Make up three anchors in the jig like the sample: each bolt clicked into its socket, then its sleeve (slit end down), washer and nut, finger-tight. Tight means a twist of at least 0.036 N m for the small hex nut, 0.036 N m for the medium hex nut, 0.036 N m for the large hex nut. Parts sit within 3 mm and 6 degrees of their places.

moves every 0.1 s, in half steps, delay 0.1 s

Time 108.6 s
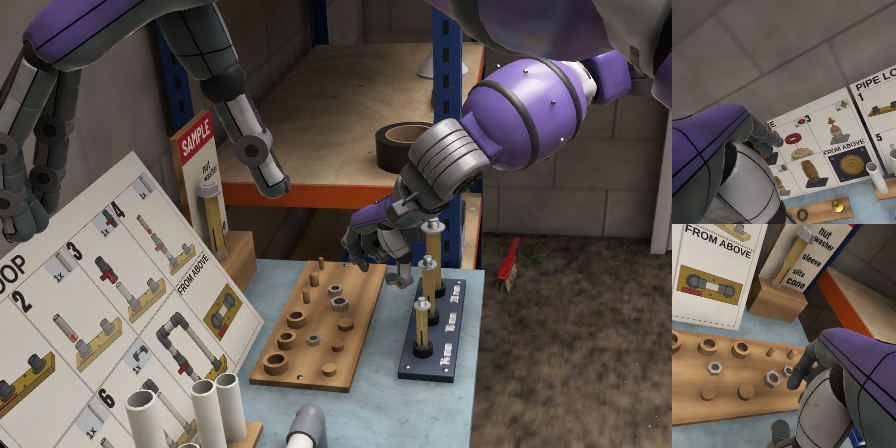C527 R506624465498600501432498574020t517522606i517572608m506543574r490540566e592555474 L477531338500600500600500508096t515512623i521394624m504394625r487393622e547515289

R443542563501492502500
R454536550
R467526536501496502500
R484514520
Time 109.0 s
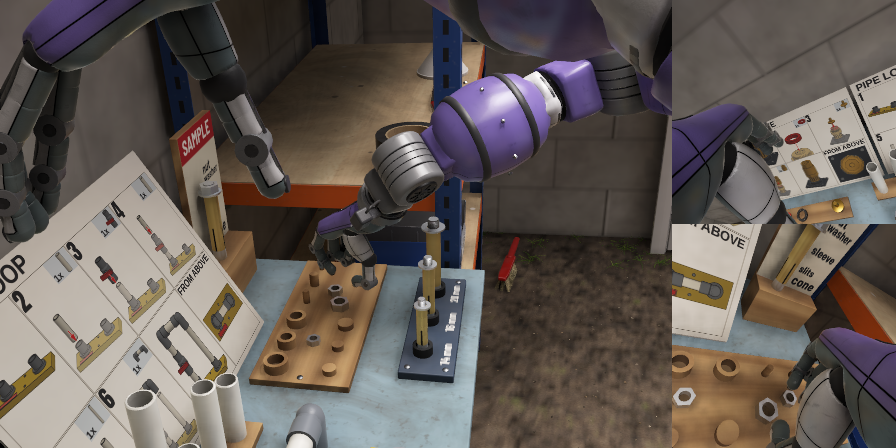C527 R495631477498600501429498570020t517522606i517572608m506543574r490540566e585560472 L477531338500600500600500508096t515512623i521394624m504394625r487393622e547515289

R495506507
hold
hold
R500514500
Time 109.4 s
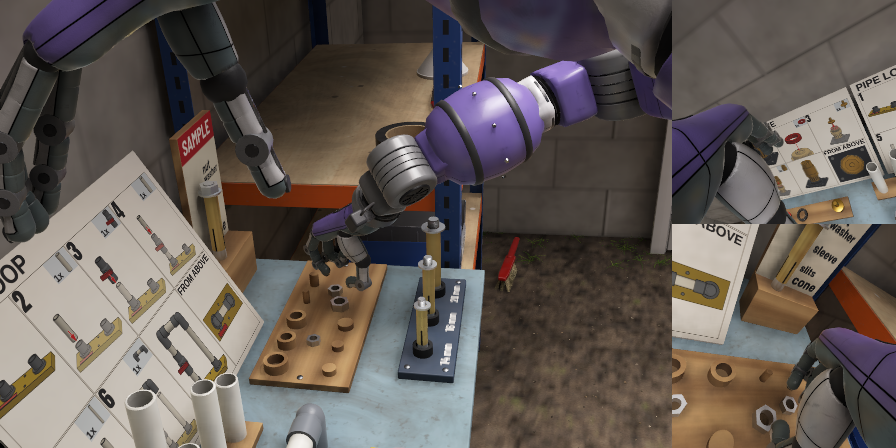C527 R494632478498600501428497570020t517522606i517572608m506543574r490540566e584561471 L478531338500600500600500508096t515512623i521394624m504394625r487393622e547515289

R500530500
R499540498
R499538498t500503500i500497500
R500536500t501505500i501495500
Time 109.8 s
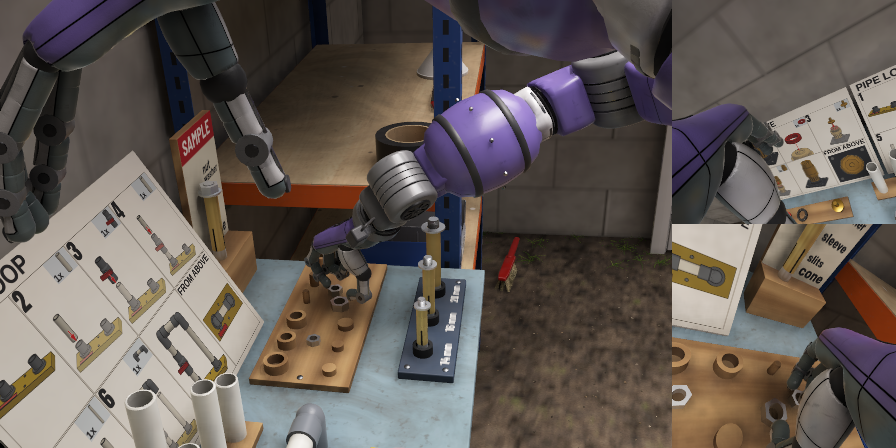C527 R494638478498600501428498570020t517522606i517572608m506543574r490540566e583563471 L477531338500600500600500508096t515512623i521394624m504394625r487393622e547515289

R500532500
R500520500i500495500
Rt500502500i500495500
Ri500495500
